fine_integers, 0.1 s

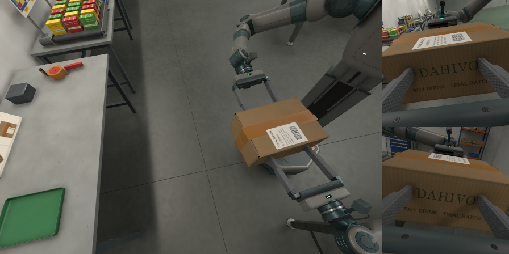R 529 -231 285, 49 86 -18, 87 -49 0, 128. L 636 -46 284, -49 -86 -18, -87 49 0, 128. Base. Camera 991 -148 840, -31 -37 -88, -70 71 -5
52882,-23125,28539,-17411,-10140,-14544,12800,63606,-4595,28356,9147,-15696,7604,12763,0,0,0

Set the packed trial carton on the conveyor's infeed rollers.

53242,-22199,28797,-17294,-10109,-14567,12800,62520,-6235,28714,8928,-15705,7558,12756,148,90,52
